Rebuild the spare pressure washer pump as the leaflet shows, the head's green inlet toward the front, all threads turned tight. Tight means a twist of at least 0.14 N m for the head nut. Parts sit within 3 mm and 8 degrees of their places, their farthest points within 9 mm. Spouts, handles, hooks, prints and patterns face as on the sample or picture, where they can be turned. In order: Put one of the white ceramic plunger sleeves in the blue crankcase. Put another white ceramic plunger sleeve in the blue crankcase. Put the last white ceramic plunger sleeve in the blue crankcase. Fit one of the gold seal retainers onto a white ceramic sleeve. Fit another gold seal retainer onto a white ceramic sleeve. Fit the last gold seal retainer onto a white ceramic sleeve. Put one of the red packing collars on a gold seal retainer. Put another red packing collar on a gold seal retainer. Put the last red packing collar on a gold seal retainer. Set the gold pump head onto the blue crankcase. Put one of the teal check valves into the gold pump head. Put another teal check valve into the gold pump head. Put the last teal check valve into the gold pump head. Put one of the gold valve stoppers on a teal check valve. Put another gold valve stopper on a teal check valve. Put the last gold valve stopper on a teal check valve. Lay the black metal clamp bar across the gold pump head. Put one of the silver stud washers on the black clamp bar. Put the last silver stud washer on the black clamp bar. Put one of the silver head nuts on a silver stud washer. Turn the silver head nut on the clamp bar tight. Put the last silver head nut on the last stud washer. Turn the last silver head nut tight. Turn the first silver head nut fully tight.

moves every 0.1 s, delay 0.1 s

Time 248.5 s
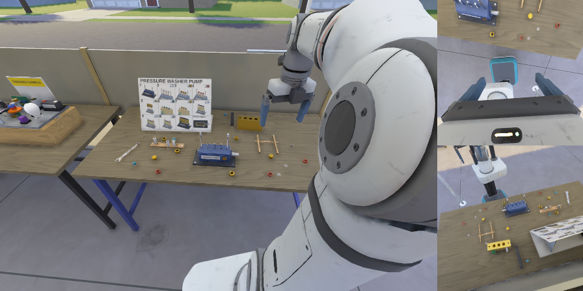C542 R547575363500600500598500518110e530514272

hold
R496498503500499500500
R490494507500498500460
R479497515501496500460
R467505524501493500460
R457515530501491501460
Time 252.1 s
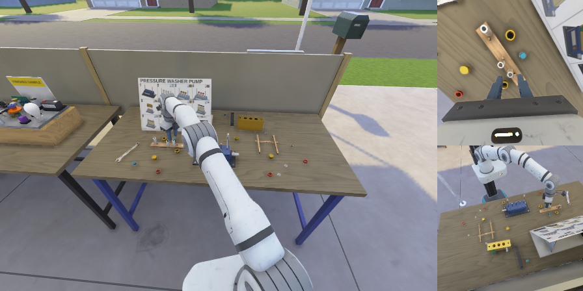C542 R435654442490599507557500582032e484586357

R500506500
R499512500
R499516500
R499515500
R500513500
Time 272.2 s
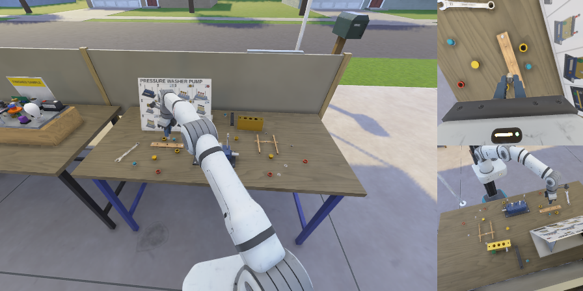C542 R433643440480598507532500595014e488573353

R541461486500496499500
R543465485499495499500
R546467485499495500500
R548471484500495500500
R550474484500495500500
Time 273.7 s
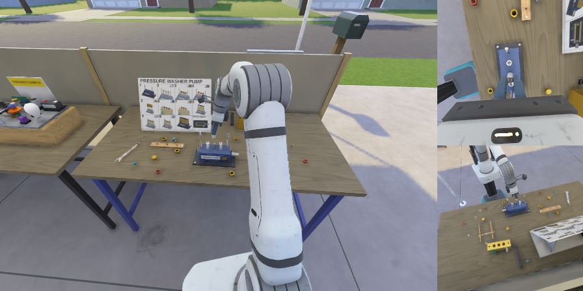C542 R494632418479598501508500600014e520537335

R500510499
hold
R500500500
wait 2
R500500500
R500501500
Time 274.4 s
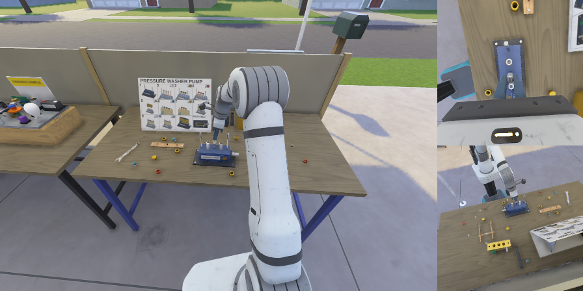C542 R495636418480598502508500600014e520538336

R500503500
R500506500
R500510500
R500514500
R500517500
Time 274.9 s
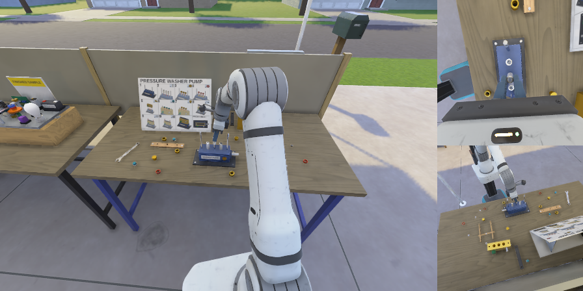C542 R495640419480598502508500600014e519539337

R500517499
R500515499
R500512500
R500507500
R500503500
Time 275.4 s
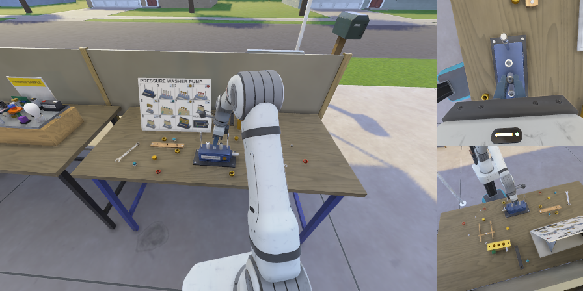C542 R494647418479598502508500600014e519541339

hold
hold
R500500500500500500510
R500500500500500500508
hold
hold
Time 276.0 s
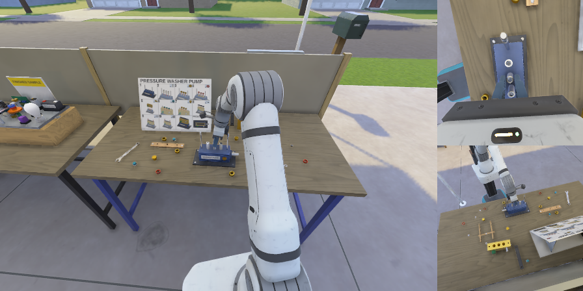C542 R494647418479598502508500600024e519541339

hold
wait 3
R500490500
R501480499
R506470492500500499500
R513468483500500497521
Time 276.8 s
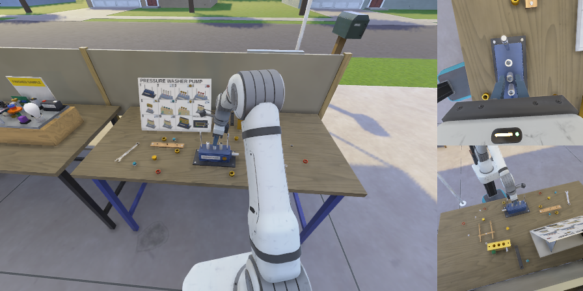C542 R495642418480598502508500600022e520539336

R522472471500500494500
R528482462499500492500
R531498457499500491500
R531513458499500491500
R527528464499500492500
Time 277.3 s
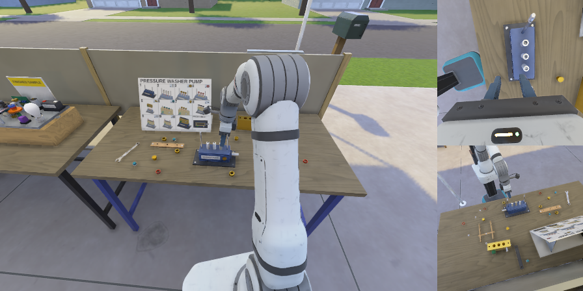C542 R507634402491600502508499600043e523528321

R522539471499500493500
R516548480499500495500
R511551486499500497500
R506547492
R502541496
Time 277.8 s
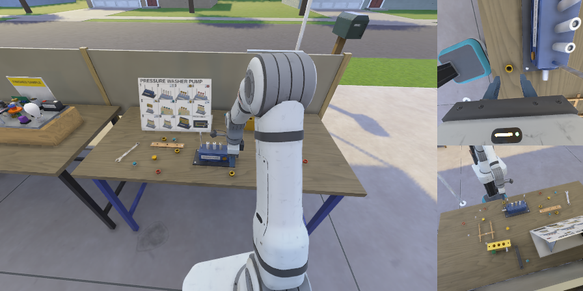C542 R516655390499600500508500600043e523531327

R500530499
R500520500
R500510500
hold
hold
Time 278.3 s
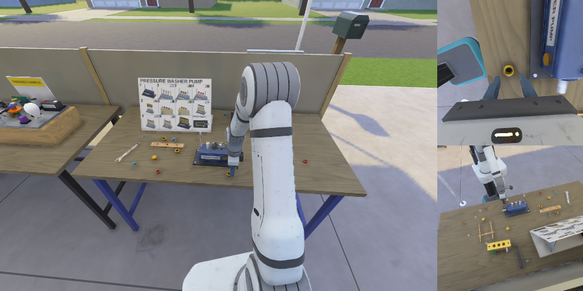C542 R516666390499600500508500600043e523535333

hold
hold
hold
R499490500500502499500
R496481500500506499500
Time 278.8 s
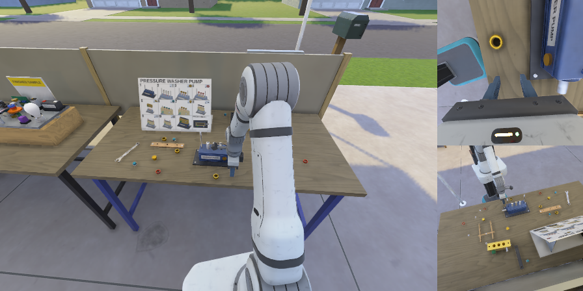C542 R516666390499600500508500600043e523535333

R492475499500515500500
R488478497500523500500
R485482497500530500500
R483487497500533500500
R482494497500534500500
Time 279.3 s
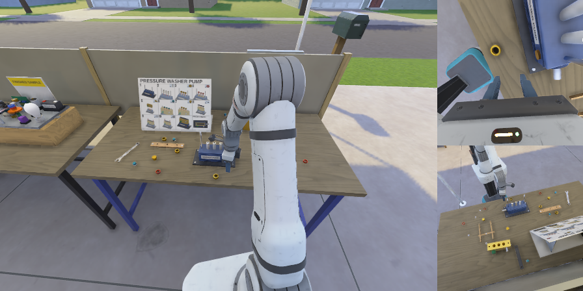C542 R511656389500600500542500591043e520530325

R482499497500534500492
R482505496500534500500
R484511497500532500500
R487518497500526500500
R491523498500519500500
